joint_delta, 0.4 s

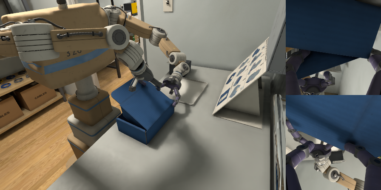R joints 100 6 -102 73 -49 28 -12, 427 51 156, -12 57 -81, -99 -4 12, 55, tips 0 -44 146, 0 28 145. L joints 61 33 -87 62 -18 52 -31, 471 82 80, 4 -98 -20, 97 9 -23, 99, tips 0 63 146, 0 -52 149. Torso joints 462. Base. Camera 799 -473 525, -52 66 -54, 81 57 -8

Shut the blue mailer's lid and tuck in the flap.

R546526533570486453527501t500500500i500503501 L533498515514412452626501t500496500i500496499 B500500500
